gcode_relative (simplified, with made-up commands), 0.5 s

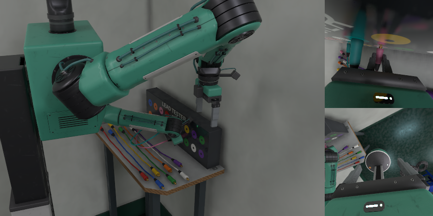R 488 -109 1221, 0 0 -100, 0 -100 0, 110. L 546 357 865, 26 66 -70, 17 -75 -64, 18. Base. Camera 20 -1059 1738, 28 86 -42, 95 -31 0

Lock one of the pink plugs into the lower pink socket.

T1 G91 G1 X-0.5 Y-0.5 Z0.2
T2 G91 G1 X11.2 Y2.6 Z0.0 A0.0 B0.0 C0.0 S0.4
M100 (base) -0.3 -0.1 0.0
